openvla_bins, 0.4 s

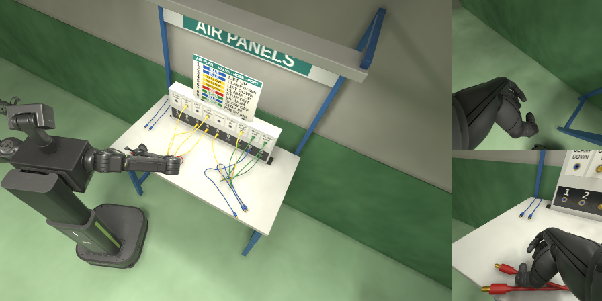R -591 2 1611, -60 28 75, 39 -71 58, 14, tips 14 21 91, 14 58 92, 5 37 62, -8 34 55, -18 33 50. L -1136 -197 1435, 54 45 71, 61 36 -70, 14, tips 14 -21 90, 14 -58 91, 5 -37 62, -8 -34 56, -18 -33 50. Base. Camera 2212, 10 -58 -81

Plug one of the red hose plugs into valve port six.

124 132 128 131 127 123 43 128 128 128 128 128 128 128 128 128 128 128 128 128 128 128 128 128 128 128 128 128 44 128 128 128 128 128 128 128 128 128 128 128 128 128 128 128 128 128 128
